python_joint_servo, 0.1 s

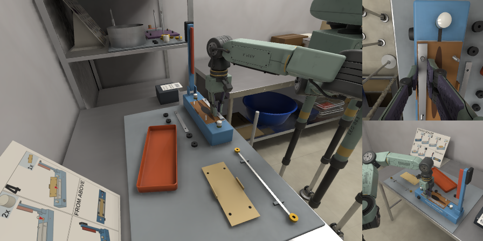R joints -70 112 75 120 64 91 -159, 612 29 898, 0 0 -100, 96 27 0, 15. Torso joints 562. Base. Camera 749 674 1281, 2 -84 -55, -100 2 -6
arm.servo_j([-1.219, 1.949, 1.313, 2.099, 1.119, 1.590, -2.781])
arm.gripper.move(0.015)
torso.move(0.562)
base.move(0.000, 0.000, 0.000)

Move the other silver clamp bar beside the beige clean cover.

arm.servo_j([-1.221, 1.958, 1.298, 2.089, 1.104, 1.600, -2.777])
arm.gripper.move(0.000)
